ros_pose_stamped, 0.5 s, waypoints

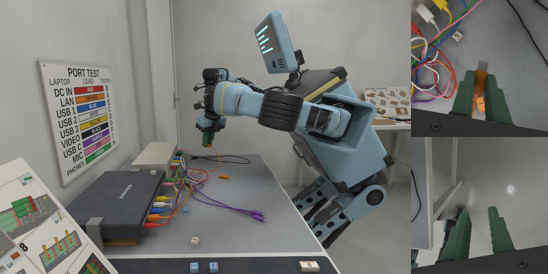R 511 -260 207, 3 2 -100, 35 -94 0, 23. L 529 136 137, 19 -26 -95, -81 -58 -1, 14. Base. Camera 513 1049 398, 2 -97 -25, -100 -2 -3
right_pose: {position: {x: 0.5114, y: -0.2603, z: 0.2069}, orientation: {x: -0.984, y: -0.178, z: -0.016, w: 0.005}}
right_gripper: {position: 0.0230}
left_pose: {position: {x: 0.5288, y: 0.1362, z: 0.1373}, orientation: {x: 0.877, y: -0.451, z: 0.148, w: 0.073}}
left_gripper: {position: 0.0140}
base: {forward: 0.0000, left: 0.0000, turn_left: 0.000}

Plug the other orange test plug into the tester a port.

right_pose: {position: {x: 0.5112, y: -0.2605, z: 0.2073}, orientation: {x: -0.984, y: -0.178, z: -0.017, w: 0.005}}
left_pose: {position: {x: 0.5960, y: 0.1763, z: 0.1152}, orientation: {x: 0.978, y: -0.128, z: 0.164, w: 0.016}}
left_gripper: {position: 0.0000}
